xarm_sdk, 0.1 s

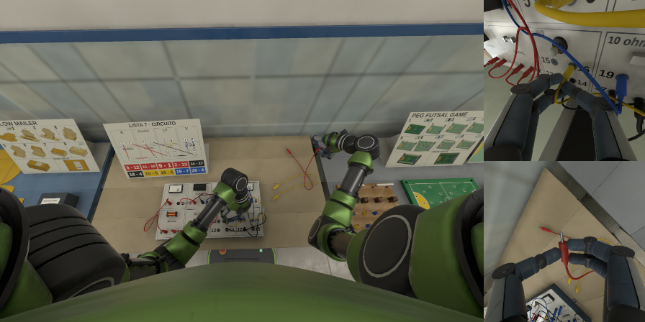R 556 -360 154, 29 17 -94, -62 -71 -32, 7, tips 0 -12 128, 12 11 130, -12 12 130. L 246 59 82, -39 44 -81, -16 -90 -41, 0, tips 0 4 143, 12 -11 146, -12 -2 144. Base. Head 0 62. Camera 95 -1 905, 47 0 -88, 0 -100 0
right.set_servo_cartesian([556.4, -359.6, 153.6, -161.1, -6.0, -43.3])
right.set_gripper_position(45)
right.move_thumb(0.0, -12.3, 127.9)
right.move_index(11.5, 11.0, 130.2)
right.move_middle(-11.5, 11.9, 130.3)
left.set_servo_cartesian([246.2, 59.3, 82.0, -153.4, 24.5, 1.9])
left.set_gripper_position(0)
left.move_thumb(0.0, 3.7, 142.8)
left.move_index(11.5, -10.6, 146.3)
left.move_middle(-11.5, -1.8, 144.1)
base.move(0.0, 0.0, 0.0)
head.move(0.0, 62.0)

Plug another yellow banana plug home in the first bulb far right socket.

right.set_servo_cartesian([509.6, -364.9, 196.7, -152.8, -1.4, -50.9])
right.set_gripper_position(0)
right.move_thumb(0.0, -8.1, 125.9)
right.move_index(11.5, 6.7, 127.8)
right.move_middle(-11.5, 8.2, 128.6)
left.set_servo_cartesian([246.0, 59.3, 73.8, -153.4, 24.4, 1.8])
left.move_thumb(0.0, -12.4, 133.8)
left.move_index(11.5, 8.4, 138.3)
left.move_middle(-11.5, 9.2, 138.1)
base.move(0.0, -0.2, 0.0)
